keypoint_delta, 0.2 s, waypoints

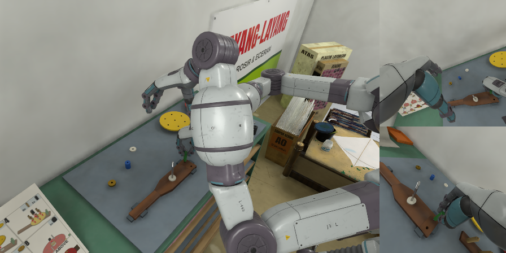R 38 764 768, -5 100 2, -95 -5 30, 3, tips 21 44 153, 34 70 155, 9 65 154. L -24 430 600, 0 100 0, 92 0 -40, 119, tips 21 14 152, 30 -130 154, 6 -130 154. Base. Camera 1677, 4 63 78, 100 -7 0

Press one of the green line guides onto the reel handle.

R500505500496500501504500499t502506499i499493498m500500500 L500500500t500500500 B500500500
